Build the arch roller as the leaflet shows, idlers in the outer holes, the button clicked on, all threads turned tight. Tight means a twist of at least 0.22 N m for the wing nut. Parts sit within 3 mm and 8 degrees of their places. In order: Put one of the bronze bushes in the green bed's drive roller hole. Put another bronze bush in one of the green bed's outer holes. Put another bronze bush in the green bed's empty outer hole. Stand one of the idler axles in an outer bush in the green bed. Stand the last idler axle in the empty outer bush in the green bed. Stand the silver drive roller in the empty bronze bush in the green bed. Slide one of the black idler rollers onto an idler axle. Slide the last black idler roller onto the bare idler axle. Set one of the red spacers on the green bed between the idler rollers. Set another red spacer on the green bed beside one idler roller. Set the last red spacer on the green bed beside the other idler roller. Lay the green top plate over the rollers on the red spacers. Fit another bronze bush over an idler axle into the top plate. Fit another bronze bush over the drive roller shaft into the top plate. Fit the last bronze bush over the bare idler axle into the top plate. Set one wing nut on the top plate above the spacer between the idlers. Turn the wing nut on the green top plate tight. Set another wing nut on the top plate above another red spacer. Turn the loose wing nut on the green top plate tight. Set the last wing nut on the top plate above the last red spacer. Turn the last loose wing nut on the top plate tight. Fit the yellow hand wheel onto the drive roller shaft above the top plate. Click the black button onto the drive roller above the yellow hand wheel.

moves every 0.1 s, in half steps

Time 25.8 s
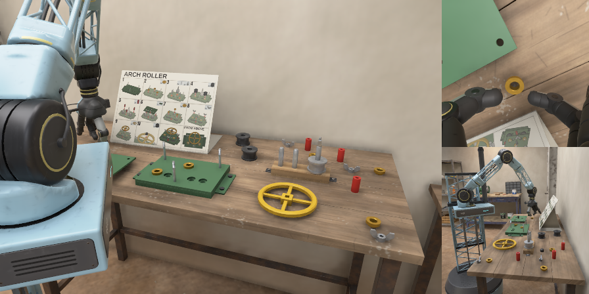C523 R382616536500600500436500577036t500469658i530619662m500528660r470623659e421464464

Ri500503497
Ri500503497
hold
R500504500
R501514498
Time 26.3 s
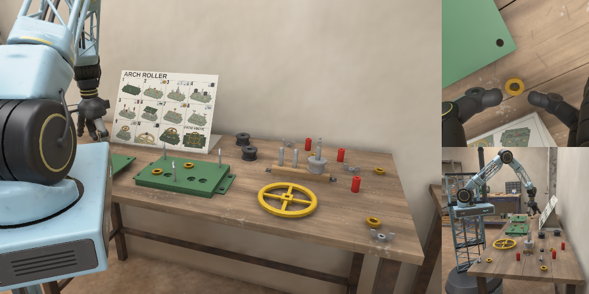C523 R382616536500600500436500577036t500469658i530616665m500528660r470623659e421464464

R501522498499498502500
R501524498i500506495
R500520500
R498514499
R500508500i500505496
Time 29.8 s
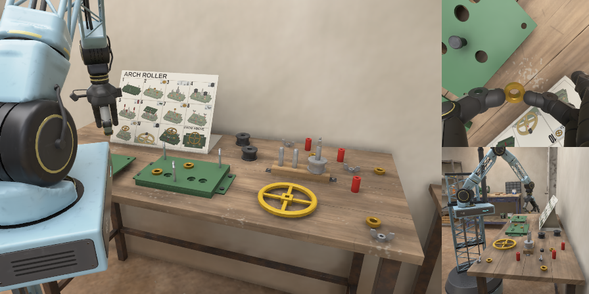C523 R399600524500600501472499596025t500473658i530595676m500522661r470595676e426449449

R600480431497570501500
R597488432500570500500
R592492433498570499500
R591492435498570499500
R590492437497570501500
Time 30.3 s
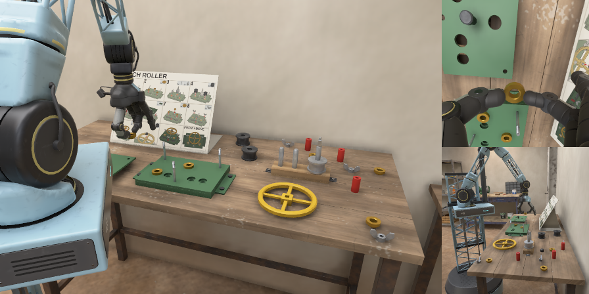C523 R422598508500600500530500595025t500473658i530595676m500522661r470595676e430439434

R587492437500570500500
R586492439500572500500
R588490440498572499500
R589492438498570499500
R590492437498570499500
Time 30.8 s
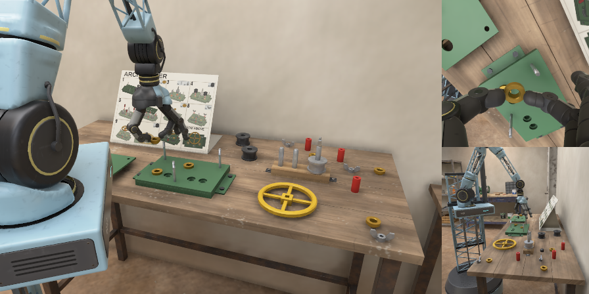C523 R448595490500600500586500551025t500473658i530595676m500522661r470595676e432433423

R594492434500570500500
R599494433500570500500
R601498429498568499500
R601508429498566499500
R594526434498560499500
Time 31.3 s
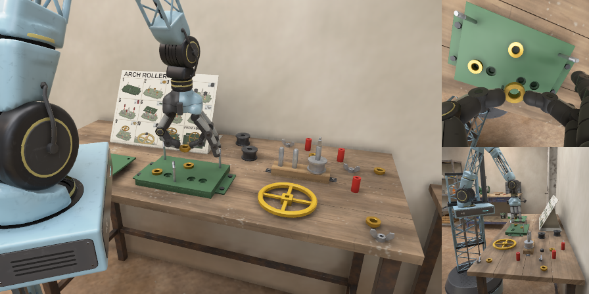C523 R471595474499600500600501495025t500473658i530595676m500522661r470595676e438431416

R581544443498550499500
R557556461498536499500
R532560477499522497500
R512550491501510498500
R504536498
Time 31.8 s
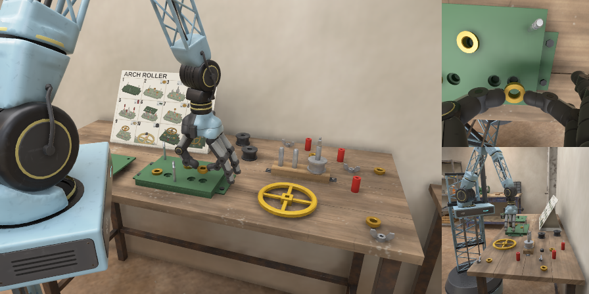C523 R485609465499600500594501466025t500473658i530595676m500522661r470595676e448437424

R500522500
R500514500
hold
hold
hold
hold
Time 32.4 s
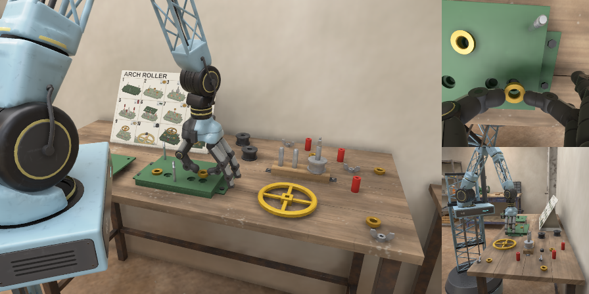C523 R485612464500600500594500466025t500473658i530595676m500522661r470595676e450439426

R496510502497500498500
R495520504
R495522504497500498500
R500518500
R501512498
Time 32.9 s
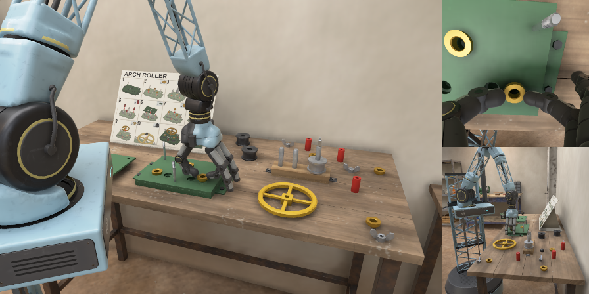C523 R484616465501600498594498466025t500473658i530595676m500522661r470595676e449442432

R500510500
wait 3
Rt500506497i500499500m500490495
Rt500502499m500496499
Rt500499500i500501500m500501500
R500502500i500501500
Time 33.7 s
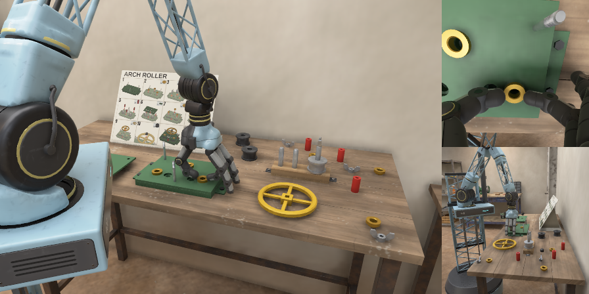C523 R484617465501600498594498466026t500473658i530596676m500522660r470595676e450442432

Rt500498500m500502500
hold
Rt500496500m500504500
Rt500496500m500505500
Rt500497500i500508496r500508496
Rt500499500i500517490r500519490
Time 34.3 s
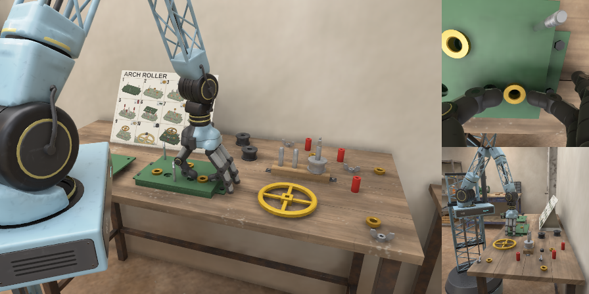C523 R484618465501600498594498466035t500469658i530597675m500527660r470596675e450442433

Ri500517490r500520489
Ri500516489r500518488
R500496500i500513490r500512490
R500482500t500501500i500511492r500509492
R503464499i500507494r500506495
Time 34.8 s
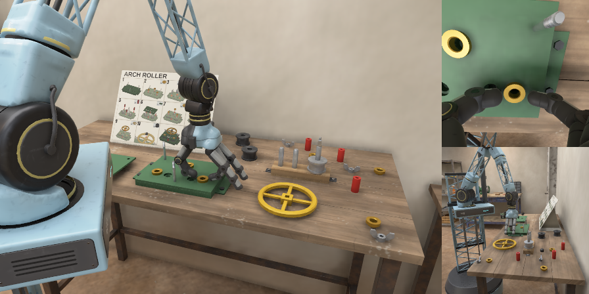C523 R484616465501600498594498466036t500469658i530621660m500528661r470621660e449442432

R516446505500494500500i500504497
R535436511500484500500r500502499
R566438522500472500500
R590448532500460500500
R610460538500450500500e550510494
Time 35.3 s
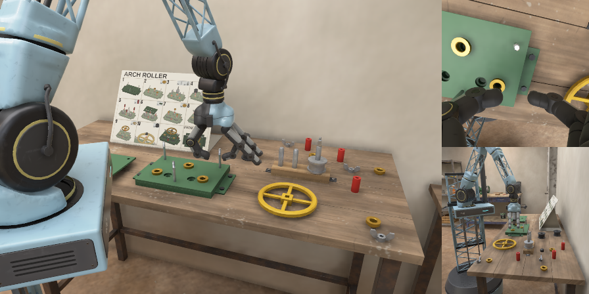C523 R497601469502600499599498485035t500470658i530625657m500528661r470625657e450437423

R616470539499444502500e562520501
R619476541501440503500e570526503
R619482541502440501500e572532503
R614484538502446501500
R606488536500452500500
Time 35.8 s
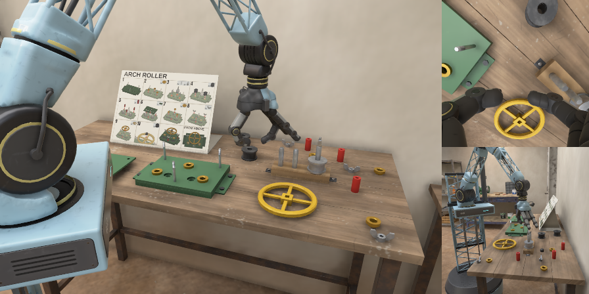C523 R527595480500600499593500537035t500470658i530625657m500528661r470625657e468444423

R590494532501462498500
R573498526503472499500
R552504518503484499500
R537510512501490498500
R518512508
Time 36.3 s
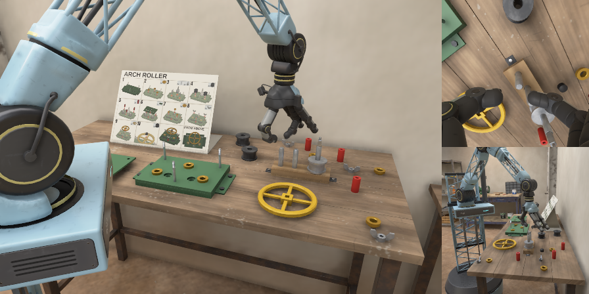C523 R545595487500600500582500558035t500470658i530625657m500528661r470625657e480452425

R505512503
hold
R498502499
hold
hold
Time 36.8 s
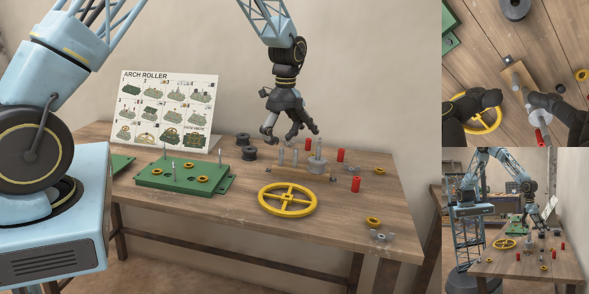C523 R546597487500600500581500558035t500470658i530625657m500528661r470625657e481453426

R503518499t500502500m500498500
R503536499t500501500m500497499
R502544501t500506497i500497502m500489495r500497502
R500540500t500502500i500500499m500498500r500500499
R500528500t500504499i500499500m500494498r500499501
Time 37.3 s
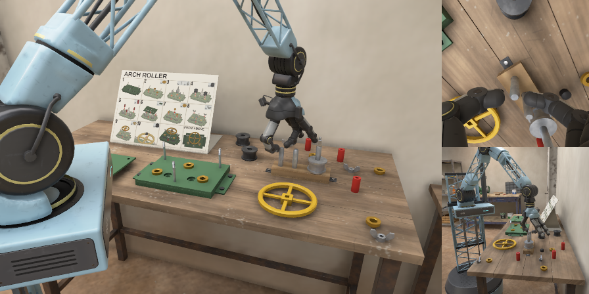C523 R546605487500600500581500558025t500473657i530622659m500521658r470622659e484457429

R500518500t500508497i500494505m500489495r500494505
R500508500t500498501i500502499m500502501r500501499
Rt500498501
hold
hold
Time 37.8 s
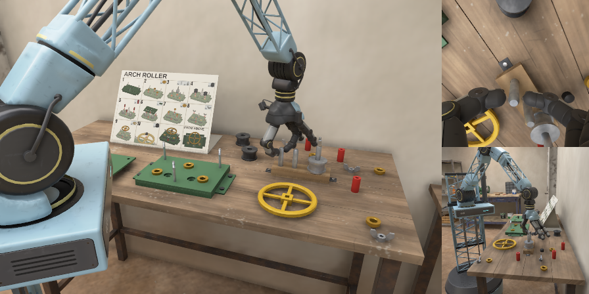C523 R546608487500600500581500558026t500474657i530625657m500523659r470624657e485458429

hold
hold
hold
hold
hold
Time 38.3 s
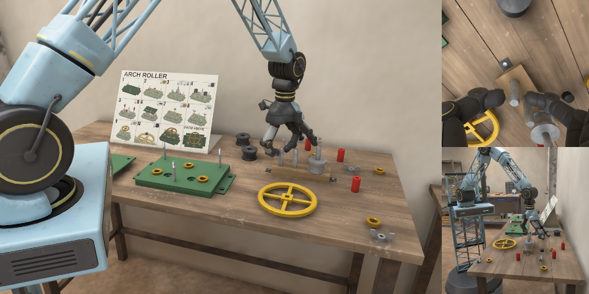C523 R546607487500600500581500558027t500473658i530625657m500524660r470625657e485458429

hold
hold
hold
Rt500504500m500498500
Rt500507500m500496500
hold
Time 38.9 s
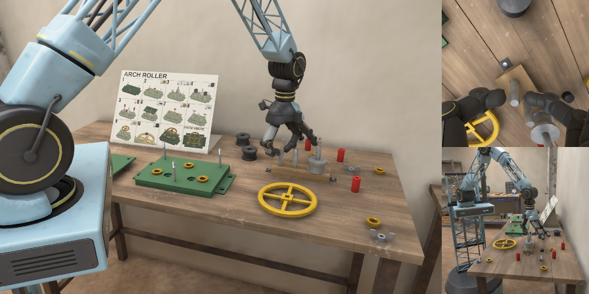C523 R546607487500600500581500558023t500476658i530625657m500522660r470625657e485458429

Rm500496500
Rt500503500m500496500
Rm500496500
Rt500503500m500496500
Rt500498500m500499500
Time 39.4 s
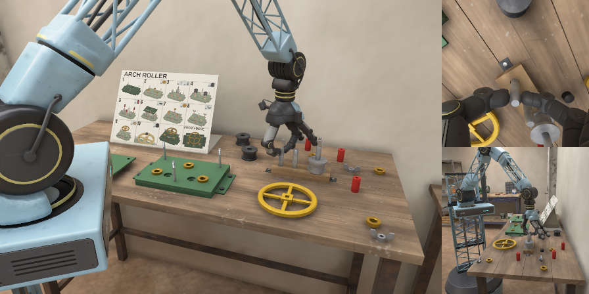C523 R546607487500600500581500558014t500480658i530625657m500517660r470625657e485458429

Rt500501498i500499501m500497498r500499502
Rt500504497i500495504m500492496r500496504
Rt500508495i500491507m500487493r500493506
Rt500508496i500492507r500493506
Rt500509496i500492506m500488494r500492506
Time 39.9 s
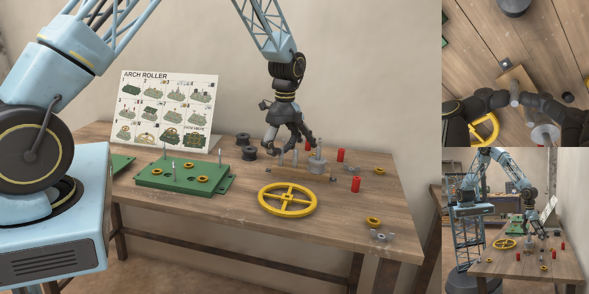C523 R546608487500600500581500558010t500481657i530618663m500515659r470619662e485458429

Ri500492506r500492506
Rt500508497i500492506r500492506
Ri500497502r500492505
Rm500487494r500492505
R500494500r500492505
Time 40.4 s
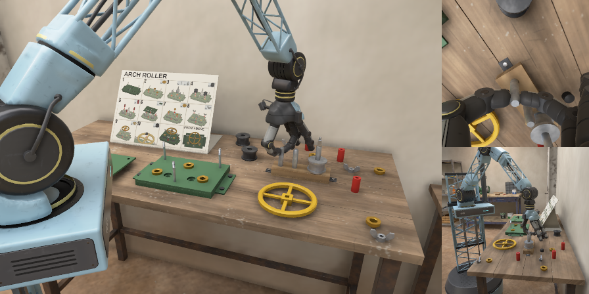C523 R546608487500600500581500558010t500482657i530607671m500515659r470607670e485458429

R500480500i500499500r500492505
R498464499i500498501m500487493r500493504
R493452496i500497502r500496502
R480450491499502502500i500495503
R450456483499506502500i500496502r500499500
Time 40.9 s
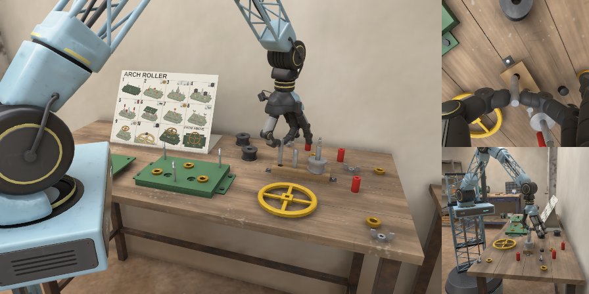C523 R545599486500600500582500558010t500482657i530605672m500515659r470599675e481453426

R421466473500508500500i500498501r500498500
R394478464500512500500i500499501r500498501
R381486459500516500500i500498501r500497501
R375492457499518502500i500499500
R373494456499518502500i500501499
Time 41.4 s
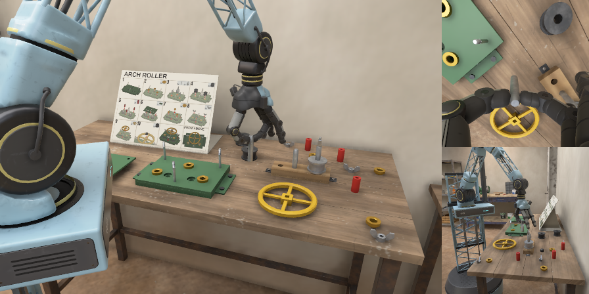C523 R517593477501600500588499547010t500482657i530600674m500515659r470595676e463439418

R376498456499516502500i500499500
R382502460499514502500i500497501
R400506465499512502500
R421508473499510502500i500496501
R442512480i500496502
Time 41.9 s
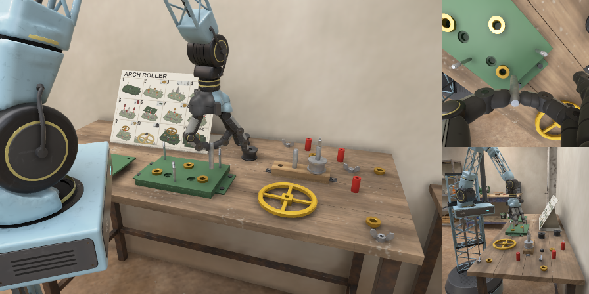C523 R489594467501600500593499536010t500482657i530597675m500515659r470595676e448431412

R463514488499502502500
R481514493
R496512500
R500506500
hold
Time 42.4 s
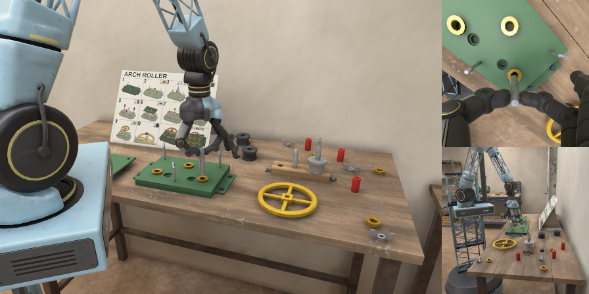C523 R484597466500600500594500535010t500482657i530594677m500515659r470595676e447432413

hold
hold
R498508499501500498500
R496516500503500495500
R496518500
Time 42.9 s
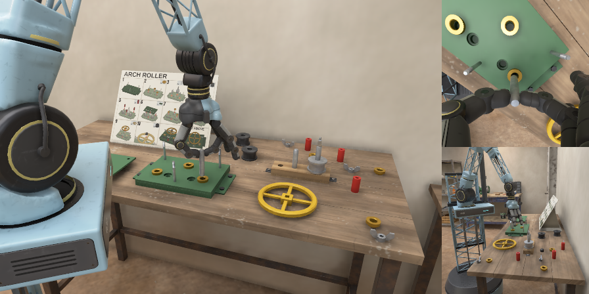C523 R484599465502600501594498535010t500482657i530594677m500515659r470595676e447432414

R500516500499500497500
R503516499
R500518500
R498522499
R500526500
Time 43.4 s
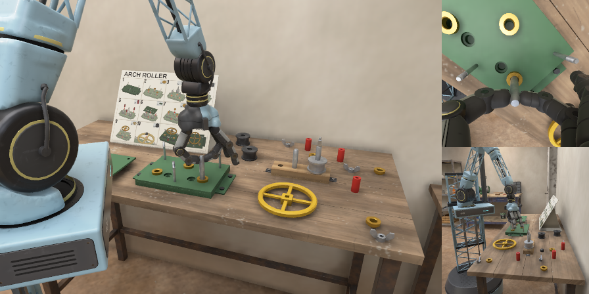C523 R484604465503600500594497535010t500482657i530594677m500515659r470595676e449434418

R500520500
R500512500
hold
hold
hold
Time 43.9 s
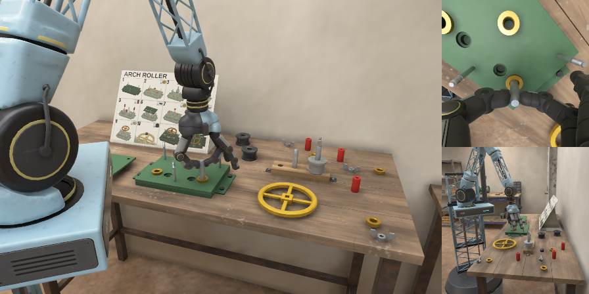C523 R484607466503600500594497535010t500482657i530594677m500515659r470595676e450436421

hold
Rt500504498m500493496
Rt500500499m500499500
Rt500499500m500501500
Rt500499500
Rt500499500m500501500
Rt500499500
R501502498t500495500i500502499m500505500r500502499
Rt500491501i500516491m500509500r500515492
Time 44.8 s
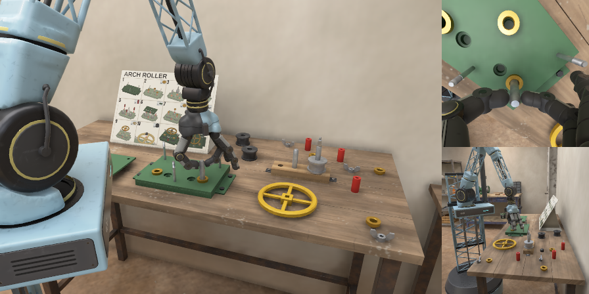C523 R484607465503600500594497535018t500478657i530595676m500519660r470596676e450436421

R500500500t500492501i500519489m500508500r500517491
Rt500496500i500519488m500504500r500517490
Ri500515489r500515489
Rt500501500i500512491r500513490
R500490500i500509493r500510492
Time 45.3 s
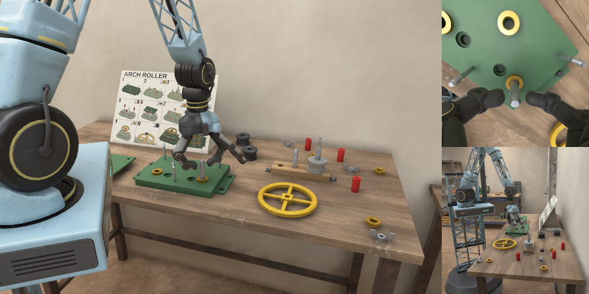C523 R484607465503600500594497535029t500473657i530621660m500525660r470620660e450436421

R500470500
R511454502
R532446505500498500500
R566456513500492500500r500501499
R600470523499488502500
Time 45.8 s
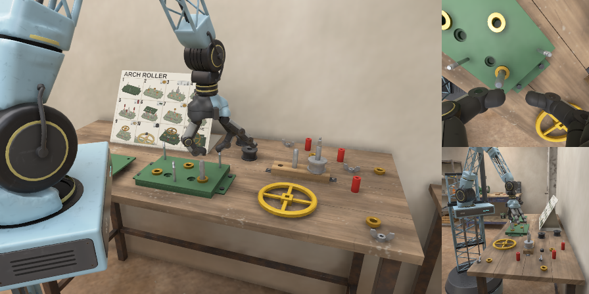C523 R493596468503600501592497538028t500473658i530624658m500525660r470624657e449432414

R624484530499484502500
R633490531499480502500
R634492529499480502500
R634494529500480500500
R632496532500480500500
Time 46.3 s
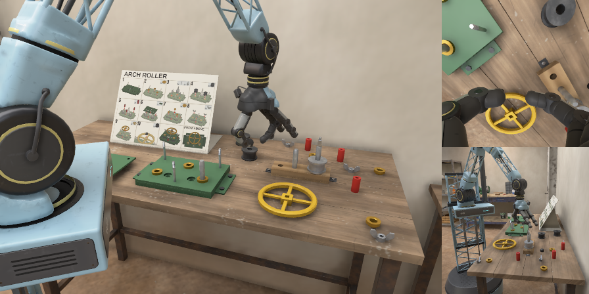C523 R528594476500600500584500554028t500473658i530624657m500525660r470624657e468441418

R628498530500480500500
R617500526502484501500
R598504522503488499500
R575506518501492498500
R553510512501494498500
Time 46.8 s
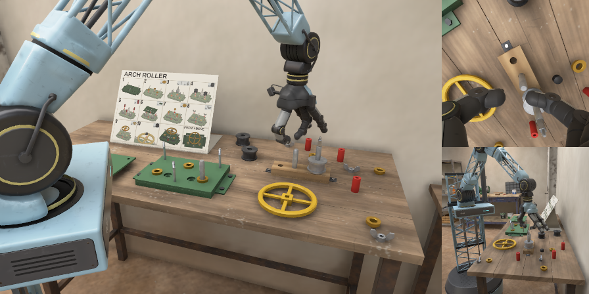C523 R554595482499600500577501564028t500473658i530624657m500525660r470624657e485453421

R533514507
R515514502
R502510501
hold
hold
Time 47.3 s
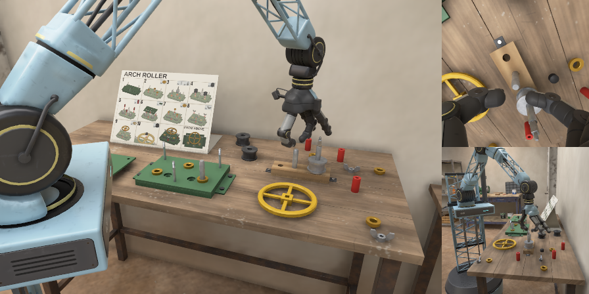C523 R557597483500600500576500565028t500473658i530624657m500525660r470624657e488457422

R500498500
hold
R500510500
R501526503
R501540503
R499542502
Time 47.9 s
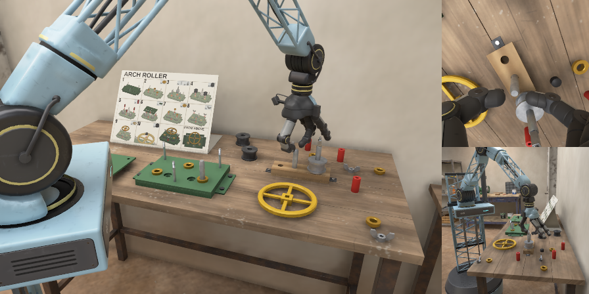C523 R557603483500600500576500565028t500473658i530624657m500525660r470624657e490459424

R500534500
R500522500
R500514500
hold
hold
hold
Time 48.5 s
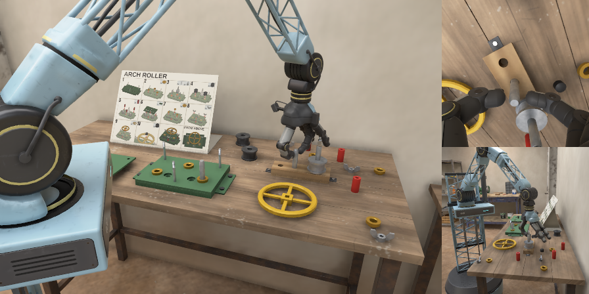C523 R557608483500600500576500565028t500473658i530624657m500525660r470624657e492462426

hold
Rt500501500m500498500
Rt500505500m500495500
hold
Rm500495500
Rt500503500m500495500
Rt500503500m500495500
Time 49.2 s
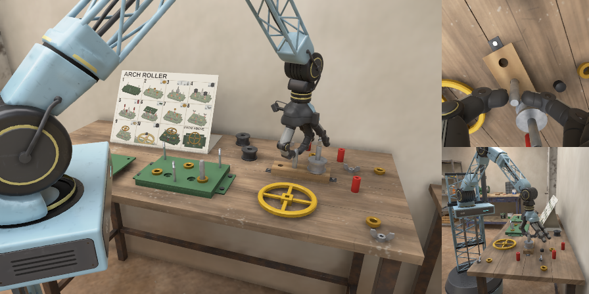C523 R557607483500600500576500565017t500478658i530624657m500518660r470624657e492462426

Rt500503500m500495500
Rt500504500m500495500
Rt500500499m500498499
Rt500503497i500496504m500493496r500495504
Rt500506495i500493506m500488492r500493506
Rt500508495i500493506m500487492r500492506
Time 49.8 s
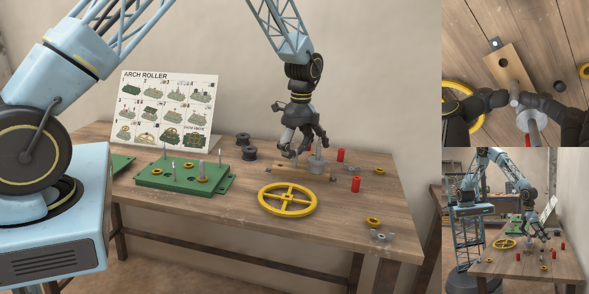C523 R557608483500600500576500565011t500480657i530620661m500514659r470620661e492462426

Rt500509496i500492506m500487493r500492506
Ri500492506m500487494r500492506
Ri500492506r500492505
Ri500492505r500492505
Ri500492505r500492505
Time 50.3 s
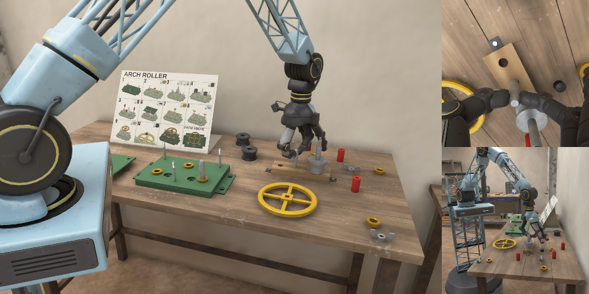C523 R557608483500600500576500565010t500481657i530608670m500514659r470608669e492462426

Rr500492504
Ri500494504r500492504
Ri500495503r500493504
R499498497
Ri500499500r500496503
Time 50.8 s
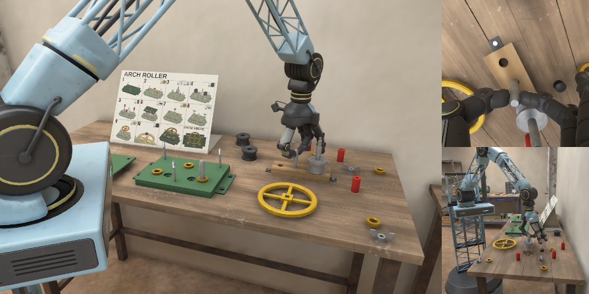C523 R557608483500600500576500565010t500481657i530601674m500514659r470598674e492461425

Rr500496502
R500498500i500499500
Ri500497501
R500490500
R500474500i500496502
R498458499
